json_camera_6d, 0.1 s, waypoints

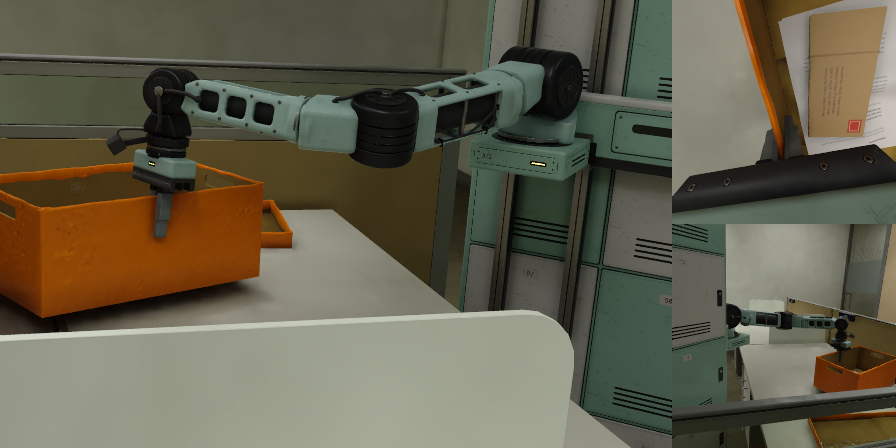R -288 8 1682, -14 98 17, -67 -22 71, 4. Camera 596, 7 -97 -25
{"arm": {"position": [-0.288, 0.008, 1.682], "rotation": [-0.728, 0.017, -0.685, -0.672, -0.216, 0.708], "gripper": 0.004}}

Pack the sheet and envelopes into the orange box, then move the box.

{"arm": {"position": [-0.267, 0.005, 1.653], "rotation": [-0.723, 0.017, -0.691, -0.676, -0.227, 0.701], "gripper": 0.000}}
